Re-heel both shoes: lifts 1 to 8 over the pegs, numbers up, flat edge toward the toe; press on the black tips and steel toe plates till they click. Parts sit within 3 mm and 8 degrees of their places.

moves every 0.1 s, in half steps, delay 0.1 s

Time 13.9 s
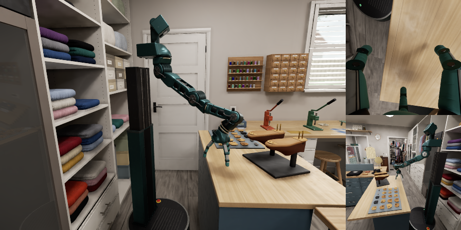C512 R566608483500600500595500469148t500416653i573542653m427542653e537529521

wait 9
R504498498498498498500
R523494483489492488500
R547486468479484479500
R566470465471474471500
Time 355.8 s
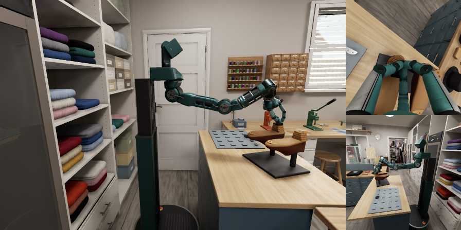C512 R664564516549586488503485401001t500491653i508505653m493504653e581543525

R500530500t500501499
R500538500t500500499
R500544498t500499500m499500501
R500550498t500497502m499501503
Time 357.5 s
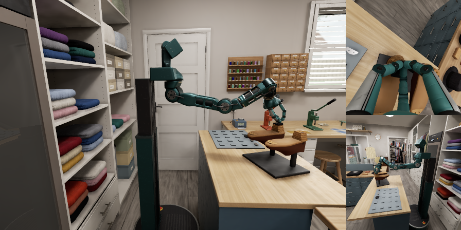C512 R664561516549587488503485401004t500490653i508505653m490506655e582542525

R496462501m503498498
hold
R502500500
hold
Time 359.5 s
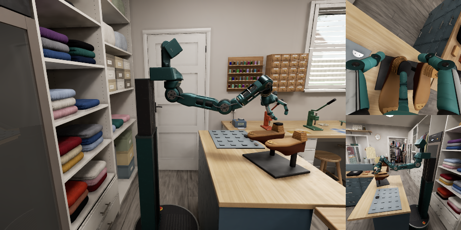C512 R662559524549586484496484401068t500445653i540523653m478513653e583544529

R483562601495534495500
R482560598495536493500
R482558594495538493500
R483558590495538493500
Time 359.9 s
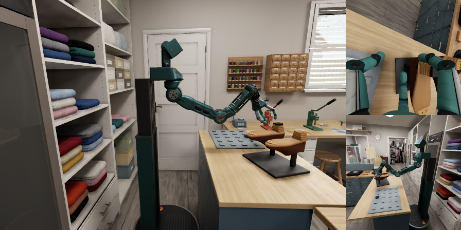C512 R659572544547583470471482406068t500445653i540523653m478513653e579563546

R486556589495538493500
R486556587495538493500
R486556589495540493500
R486556589495540495500
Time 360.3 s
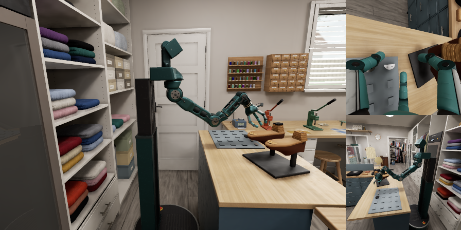C512 R656584562540580455445481419068t500444653i540523653m478513653e572574564

R485558593495538495500
R484560595495536493500
R484562597495534493500
R484560595495530493500
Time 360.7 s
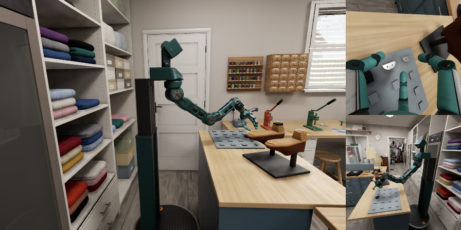C512 R652596582528577442424481438068t500444653i540523653m478513653e567576579

R485554585497524495500
R488544569499518496500
R493526542
hold
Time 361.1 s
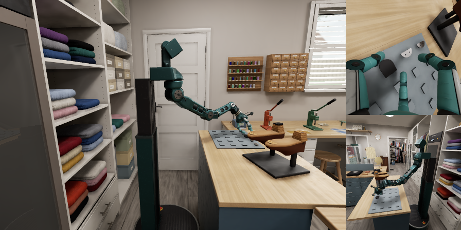C512 R649606598521574436414483452068t500444653i540523653m478513653e566569591

hold
hold
hold
Rt500509500i492495500m490506500
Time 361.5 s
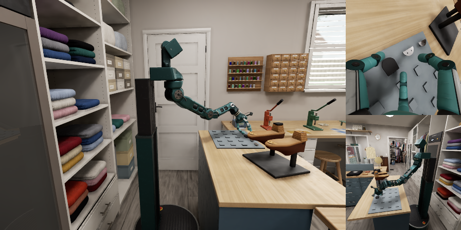C512 R649607599521574437414483452068t500444653i540523653m478513653e566568593

hold
hold
hold
hold
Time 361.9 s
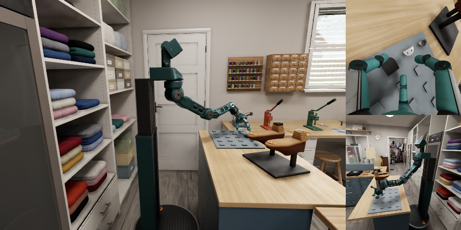C512 R649607599521574437414483452064t500453653i533519653m469518653e566568593

hold
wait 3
R508488489483488503500
R521476480469472504500
R530464475456460505500
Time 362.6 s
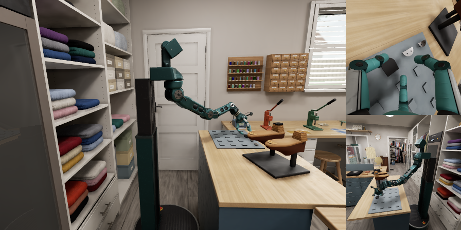C512 R650606598522572434416480450064t500453653i532518653m468519653e566568593

R534460474450454506500
R537454479443452507500
R538454485443452507500
R538452496443452507500
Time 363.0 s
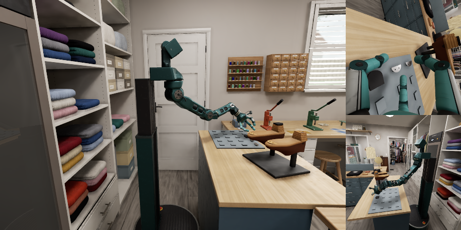C512 R657597593543548423435457437064t500453653i532518653m468519653e565570592

R538454502442454506500
R537454508442454506500
R536456514441454508500
R532460521441456508500
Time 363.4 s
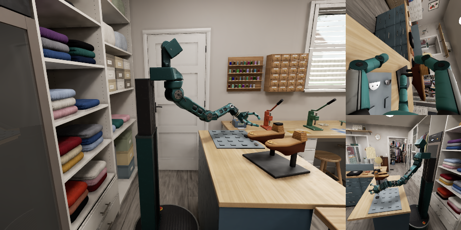C512 R666586593567519428459428443064t500453653i532518653m468519653e564572591

R529464528439456508500
R526468534439458508500
R523472537440458506500
R518478541440458506500
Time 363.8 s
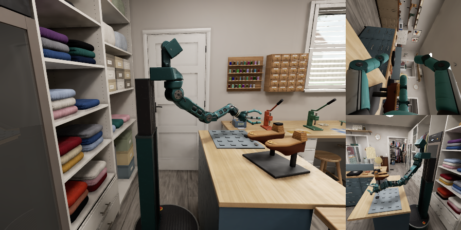C512 R673578599586496449478407470064t500453653i532518653m468519653e563574590

R513484544439460508500
R509488547437460507500
R507494546437460507500
R503504546437462509500
